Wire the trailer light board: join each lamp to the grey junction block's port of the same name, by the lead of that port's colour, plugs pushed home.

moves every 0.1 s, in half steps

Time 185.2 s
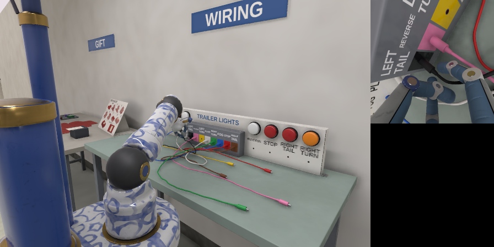C513 R501595574549575545444566450025t500526611i515509647m485509647e485535467

hold
R490480491500504500500
R480462478500510500500e494478496
R480450463500522500500
R492454449500532500500
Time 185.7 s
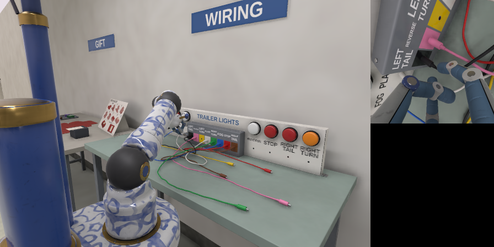C513 R498587568553575539439566456025t500526611i515509647m485509647e484531465

R512466439498538501500
R532484435498540501500
R545496436498540501500
R550502436499540498500
R550504436499540498500e520494490
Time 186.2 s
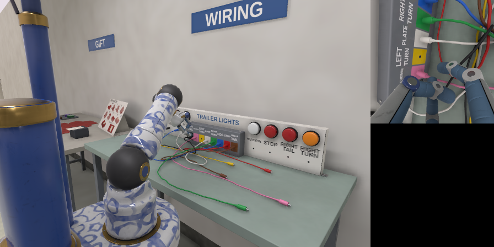C513 R507584551564575519428567480025t500526611i515509647m485509647e485524462

R550506436498540501500
R550506436498540501500
R551506436498540501500
R550504436500538500500
R552504437500538500500
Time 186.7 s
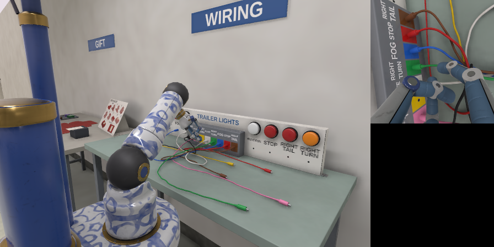C513 R521585534566575496425566506024t500526611i515509647m485509647e491521458

R550504438498540501500e525506492
R550504438498540501500e527508491
R552506437497540499500e527506487
R550506436499538498500
R550508438500538500500
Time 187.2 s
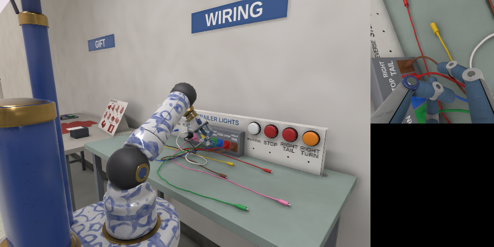C513 R534587517561575473432567531024t500526611i515509647m485509647e498522455

R550512438500538500500
R547524446498538501500
R542538455498536501500
R529544471500526500500
R518540482500516500500
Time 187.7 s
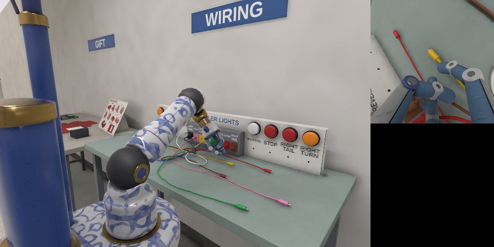C513 R544595505550575456444567549025t500526611i515509647m485509647e504526454

R508524492
hold
R499500498
hold
R500500500
R502502499
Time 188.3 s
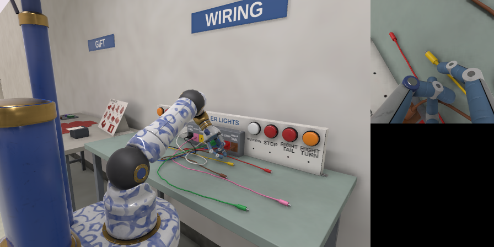C513 R545597504549575455445567550025t500526611i515509647m485509647e505528454

R513512490499502498500
R523522482499504498500e518510492
R523530482e520514492
R518530486500502500500
R510526492
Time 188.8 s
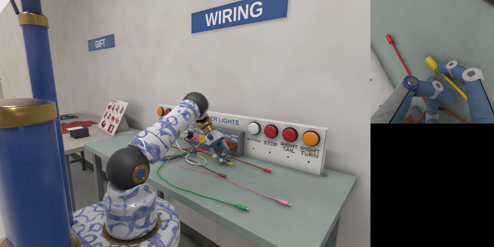C513 R549603501549574454446567551024t500526611i515509647m485509647e508530453

R505520496
R503512497
R502508499
Ri501505502m500504501
Ri501507503m499507502
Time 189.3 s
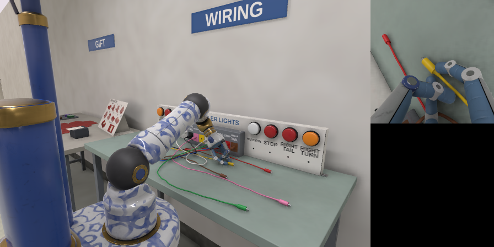C513 R549605500549574454446567551022t500526611i514506645m486506646e509531453

Ri490500500m510499499
Ri480492489m521492489
Ri482493490m519492490
Ri487497493m514495492
R501500497i487501495m513499494
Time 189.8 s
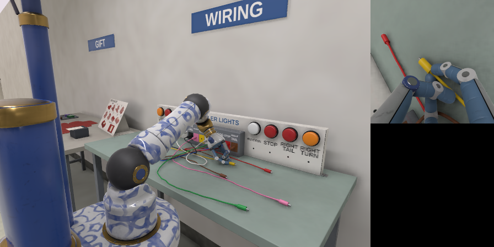C513 R550605500549574454446567551013t500526611i509501644m491502644e509531453

hold
hold
hold
hold
hold
R498480501500496500500
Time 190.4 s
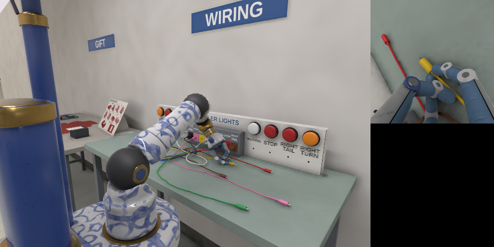C513 R550605500549574454446567551013t500526611i509503645m491503644e509531453

R496458502500490500500
R493440503500480500500
R490436506500470500500
R482438514500464500500
R474446521498464501500e488454475
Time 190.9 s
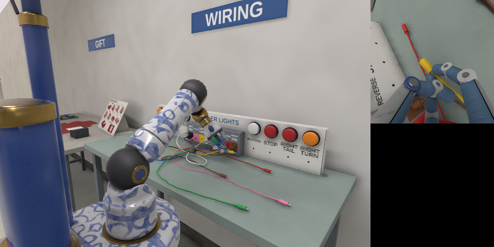C513 R547590503558574467436567537013t500526611i509503645m491503645e506519447

R465460532498464501500e488468486
R458474541500464500500e484476493
R454488545500464500500e482484499
R454496545500464500500e485488500
R454500545500464500500
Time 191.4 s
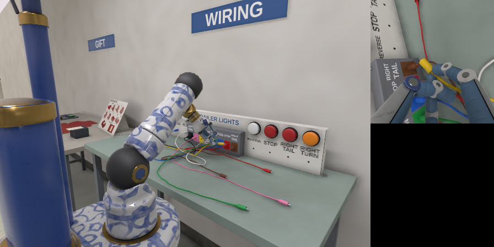C513 R536585514566574488427567513014t500526611i509503645m491503645e502513445

R454500545500464500500
R452500546500462500500
R453500543500462500500
R453500543501464502500
R454500545501464502500e496500502
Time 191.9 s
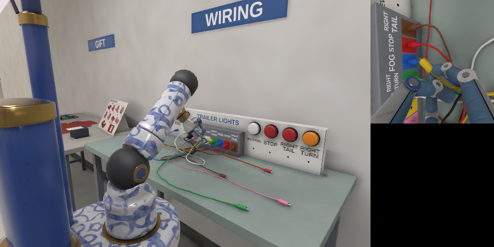C513 R523586527566574510426567488013t500526611i509503645m491503645e499511446

R454502547501464502500e498502501
R457502543502464499500e498500501
R455500544502462499500e496498502
R455500544500462500500e499502503
R459504547500464500500
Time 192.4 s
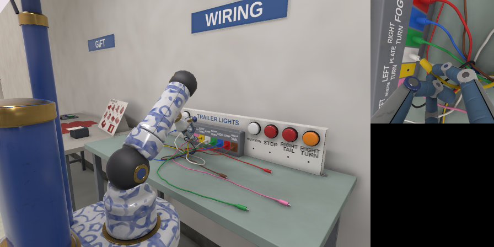C513 R511586539559575531434567464014t500526611i509503645m491503645e498511447

R467512550501464502500
R484524550501464502500
R502532547500466500500
R515534537502474499500
R521532524503484501500
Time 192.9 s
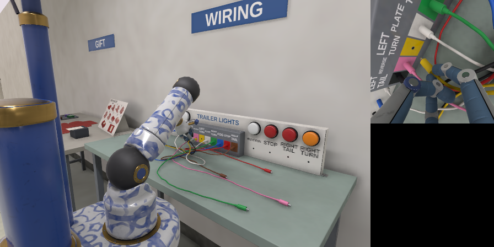C513 R509593551548575546446567448013t500526611i509503645m491503645e500517450

R515520511501492502500
hold
hold
hold
hold
R507498506506504493500
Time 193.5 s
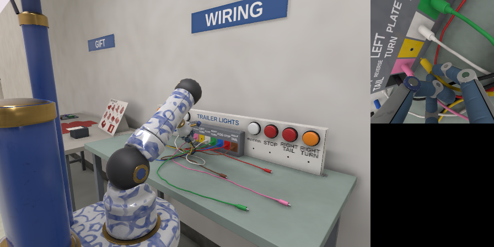C513 R510595552546575547447566447014t500526611i509503645m491503645e502518450

R513496510512506487500
R516496513512506487500e495508509
R514498514510504492500
R512502513
R509504511
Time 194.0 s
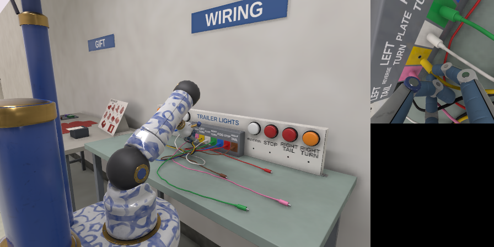C513 R514594556554567551451574454013t500526611i509503645m491503645e501520452

R508504510
R508502510
R509498511
R513494512
R517494515
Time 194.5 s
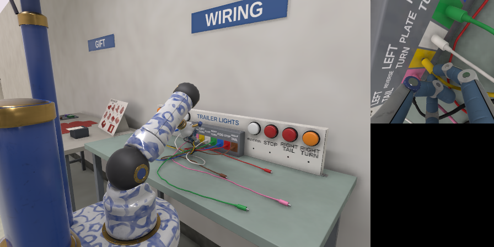C513 R515594558554567551451574454015t500526611i509505645m492505645e500522453

R518494517
R521496519i487495493m513493492
R522498521i487493493
R518498517i486494493m512492493
R517500515
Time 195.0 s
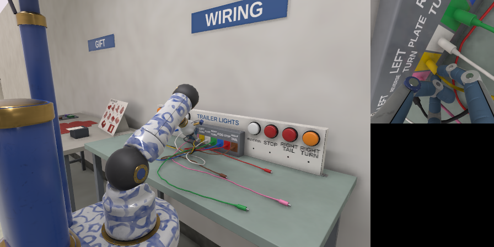C513 R517593560554568551451574454020t500526611i511512646m493511645e500523454

hold
hold
R512504508
R508506503
R504508500
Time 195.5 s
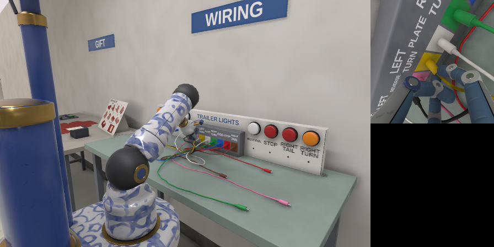C513 R517593560554568551451574454020t500526611i510511646m493510645e500523454

R503506497
R500504496
R498504494i487496494m513494493
R498502494
R498502496i488499494m514497493
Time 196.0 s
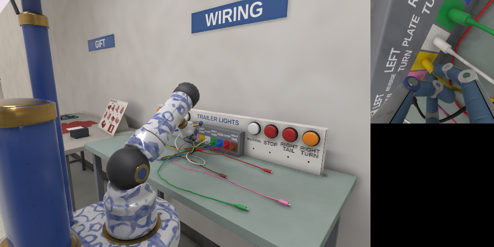C513 R516594559554567551451574455015t500526611i509505645m491505645e500521453

hold
Ri488501495
Ri505503499m496503499
Ri512507499m488507499
Ri512507498m488507498
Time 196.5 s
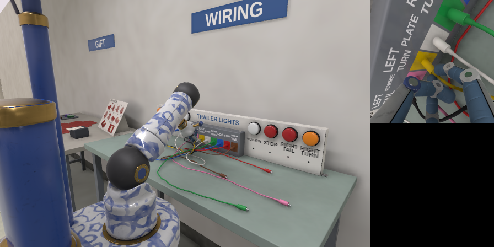C513 R516595558554567551451574455019t500526611i512507644m489507644e500522453

Ri510506499m489506499
Ri501500502m499501502
Ri496498503m503498503
Rm505498503
Ri496498501m504498501
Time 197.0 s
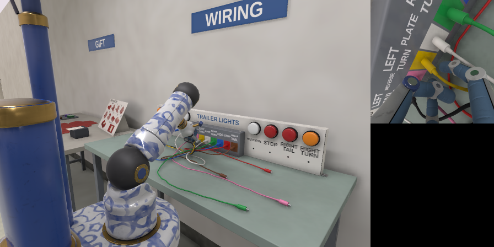C513 R516594558554567551451574455028t500526611i517510646m483510646e500521453

hold
hold
R489480489500504500500
R479462476500510500500
R487450458500522500500e489466483
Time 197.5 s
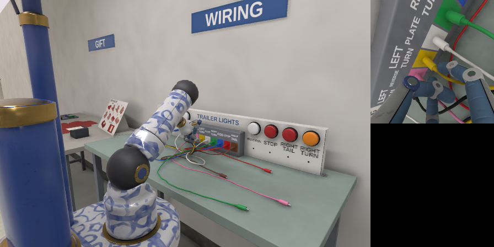C513 R514591556556567549450574456025t500526611i515509646m485509646e499518452

R506454441499532503500e493468479
R535472434499538503500e502474478
R558488431499540503500e509484479
R570500432499540503500e515492483
R572504434500540504500
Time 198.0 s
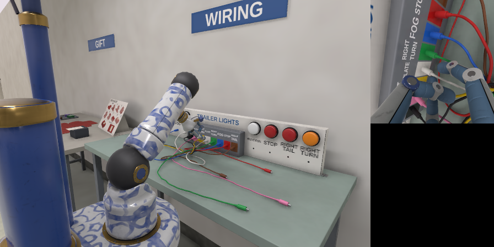C513 R524584539567568529437573475025t500526611i515509646m485509646e500512446

R571504436500540504500
R573502435499542503500
R571502436499540503500
R570504434499540503500e523506488
R572502434499540503500e526510489
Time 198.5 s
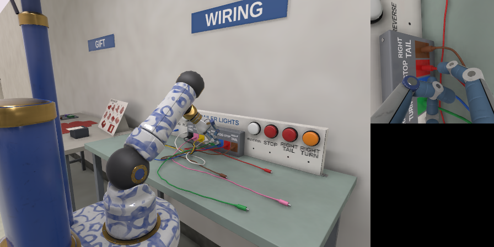C513 R543585521571570504430571499025t500526611i515509646m485509646e504512443

R573504435499540503500e526512489
R571504436499538503500e524514490
R573504435499540503500
R573502435499540503500
R571504436499538503500
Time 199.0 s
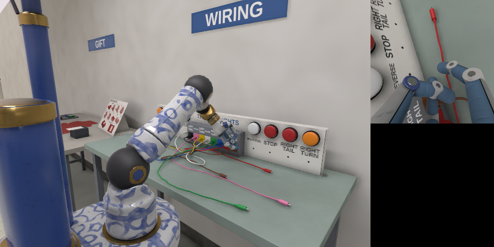C513 R562586504566572479432569524025t500526611i515509646m485509646e511516440

R572506434499540503500
R571510436501540502500
R562524446501536502500e532542500
R553536455499532503500
R536544468499522503500
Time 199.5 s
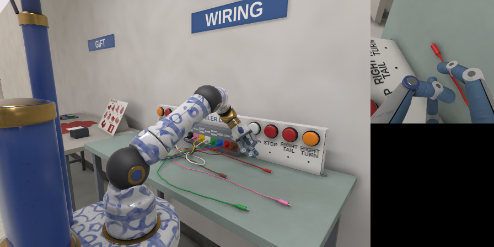C513 R579592488553574458442567546025t500526611i515509646m485509646e519525440

R519542483500512500500
R508526492
R503508497500502500500
hold
hold
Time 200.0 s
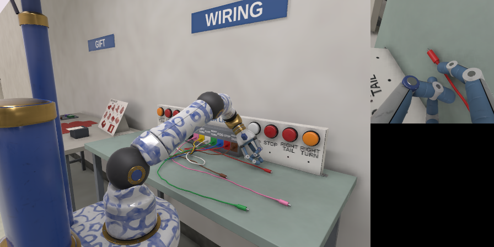C513 R582597485550574455444567549025t500526611i515509646m485509646e520529441

R510512492
R518524482502498499500
R520530481
R514528486500498500500
R506524493500498500500
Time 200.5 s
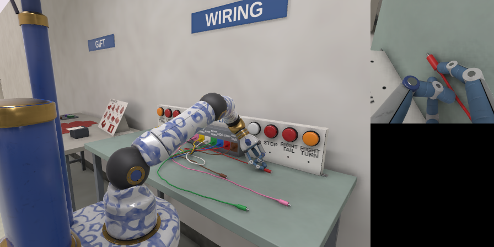C513 R586603482551574456444567549025t500526611i515509646m485509646e522530439

R503518497
R502510499
Ri500502501m500501501
Ri500505503m499504503
Ri501508503m498506504
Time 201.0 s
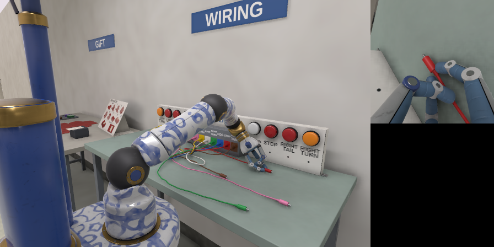C513 R586605482551574457444567549021t500526611i514506646m486506646e523531439

Ri501511504m497508505
Ri483495492m517494492
Ri476490486m524490485
Ri479490487m521490486
Ri484496491m518496490
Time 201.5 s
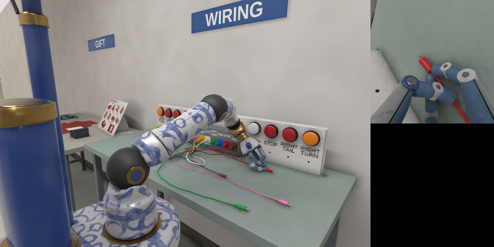C513 R586606482551574456444567549012t500526611i508501644m491501644e523531439

Ri484499492m518499491
hold
Ri485499492
hold
hold
hold
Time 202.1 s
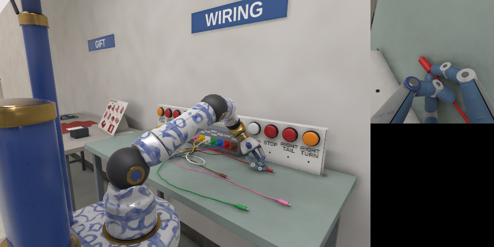C513 R586606482551574456444567549012t500526611i508501644m491501644e523531439

R498482501500496500500
R496468502500490500500
R496466500500478500500
R497474499500468500500e501454461
R497476499499464503500
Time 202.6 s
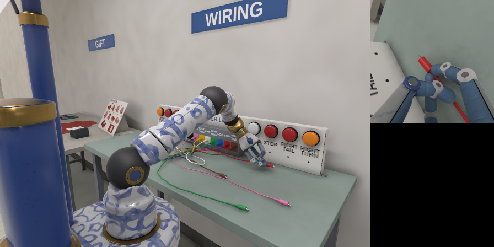C513 R586599482557574464437567540012t500526611i508501644m491501644e522523434

R497476499499464503500
R496476502501464502500
R496476500501462502500
R497476499500462500500
R497476499500462500500
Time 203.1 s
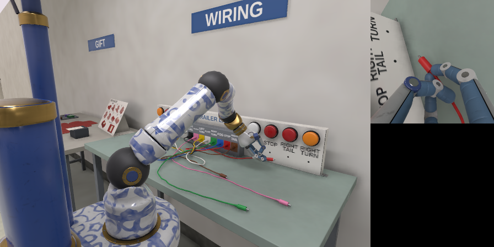C513 R585593482565575485427566516012t500526611i508501644m492501644e520511422

R496478502501464502500e494468453
R496478502501464502500e494472453
R496478502501464502500e493474456
R494478502498462501500e491474456
R493482505498462501500
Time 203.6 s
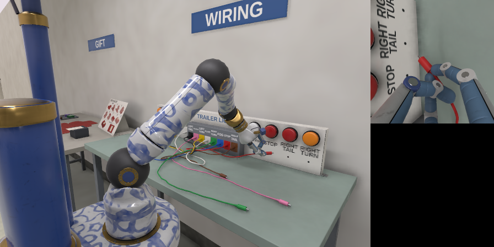C513 R584588484565576507425565491012t500526611i508501644m492501644e518503411

R490488508501464502500
R494498511501464502500
R497508514501462502500
R503514514501462502500
R509516511501464502500
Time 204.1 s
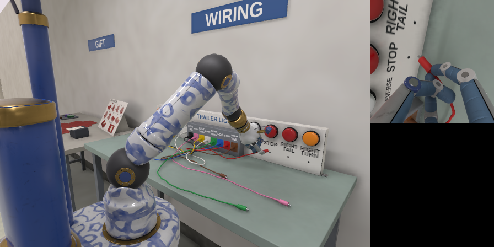C513 R582588487558576528432565466012t500526611i508501644m492501644e519502403

R511516511501464502500e528522469
R511518511499462503500e533530465
R512518508499462503500
R515518509500464500500
R515518511502472499500
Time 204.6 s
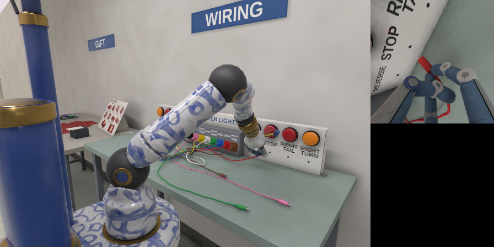C513 R585593491545577545446563445012t500526611i508501644m492501644e527510395

R516520513503482501500
R510514509
R503504503500498500500
hold
hold
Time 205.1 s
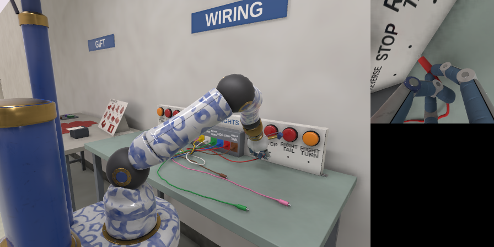C513 R587595493540577549450564441012t500526611i508501644m492501644e531514394

R507498506
R513496512
R517494515499502498500
R515496515
R511498515
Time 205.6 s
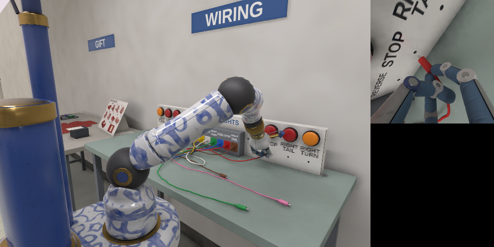C513 R590594496541577549450564441012t500526611i508501644m492501644e532516396

R509502511
R508502510502500499500
R506502510
R508500510
R511496511
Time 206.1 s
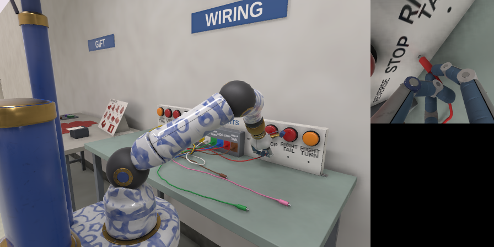C513 R592595498542577549450564442013t500526611i509503644m492502644e533519398

R515494515
R517492519
R517494521
R519496520
R513498516
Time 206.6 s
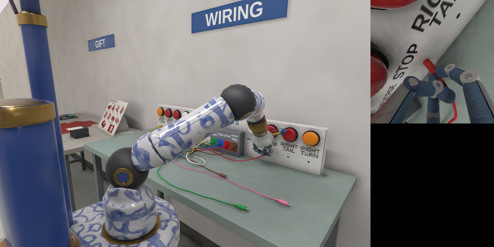C513 R594593501541577549450564442018t500526611i509510645m492508645e534521401

hold
hold
R505502507
R501504502
R497506497
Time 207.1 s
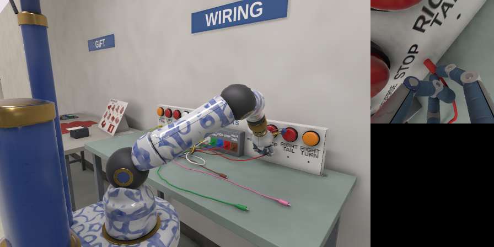C513 R594593501541577549450564442017t500526611i509509645m493507645e534521401

R495504493
hold
R499500498
hold
hold
hold
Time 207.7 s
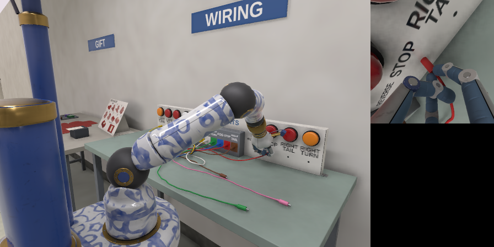C513 R593594500542577549450564442013t500526611i509504645m493503644e534520400

Ri502502499m499502499
Ri512507498m488507498
hold
Ri512507499m488507498
Ri502501502m496503502
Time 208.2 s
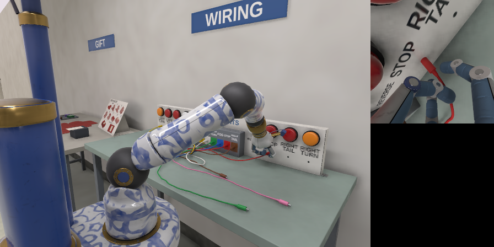C513 R593594500542576549450564442031t500526611i521511643m481510642e534520400

Ri496498503m501500503
Ri494497503m504499504
Ri495498502
Rm503499501
hold
hold
